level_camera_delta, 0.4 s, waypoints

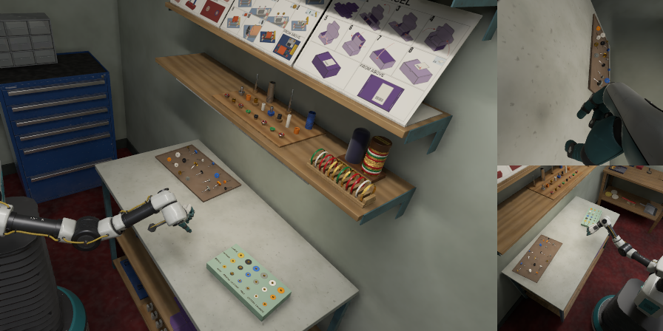R -112 1089 1096, 43 88 18, -34 -3 94, 22, tips 15 21 124, 15 73 126, 6 43 74, -10 40 66, -21 39 60. Base. Camera 1189, 7 57 82, 99 -13 0

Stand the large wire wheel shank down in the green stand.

R489498528497490499501t500500500i500500500m500500499r500500500l500500500 B500500500
